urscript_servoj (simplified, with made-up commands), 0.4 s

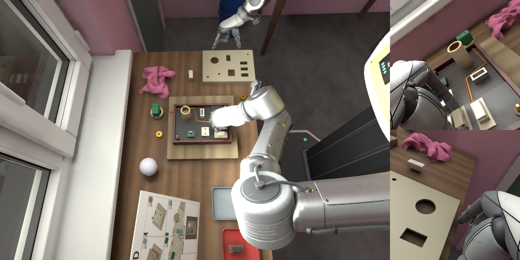R joints 13 84 -68 96 -45 -4 147, 456 -462 17, 0 26 -97, 100 -4 -2, 73, tips 9 -10 133, 16 111 135, 7 47 80, -11 44 71. L joints 78 23 -113 116 26 -82 135, 504 -46 83, 1 -4 -100, -100 -6 -1, 13, tips 15 -29 134, 17 -69 135, 7 -49 68, -11 -47 61. Torso joints 801. Base. Camera 578 290 871, 2 -37 -93, -100 0 -3
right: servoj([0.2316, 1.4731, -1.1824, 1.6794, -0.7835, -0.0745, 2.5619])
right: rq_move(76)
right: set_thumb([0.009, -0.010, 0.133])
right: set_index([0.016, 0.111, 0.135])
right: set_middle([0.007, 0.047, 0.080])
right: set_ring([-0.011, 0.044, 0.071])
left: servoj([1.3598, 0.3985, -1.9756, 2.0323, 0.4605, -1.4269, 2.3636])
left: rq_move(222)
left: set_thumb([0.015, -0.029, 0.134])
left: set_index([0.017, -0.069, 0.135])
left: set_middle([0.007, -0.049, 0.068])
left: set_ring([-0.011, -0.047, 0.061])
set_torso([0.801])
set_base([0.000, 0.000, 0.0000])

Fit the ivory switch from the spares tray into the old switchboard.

right: servoj([0.2336, 1.4741, -1.1837, 1.6793, -0.7825, -0.0734, 2.5622])
right: rq_move(75)
right: set_index([0.016, 0.112, 0.134])
right: set_middle([0.007, 0.047, 0.081])
right: set_ring([-0.011, 0.043, 0.071])
left: servoj([1.3521, 0.3878, -1.9935, 2.0122, 0.4481, -1.4136, 2.3749])
left: rq_move(255)
left: set_thumb([0.017, -0.057, 0.124])
left: set_index([0.021, -0.042, 0.125])
left: set_ring([-0.011, -0.047, 0.060])
set_base([0.000, 0.000, 0.0002])
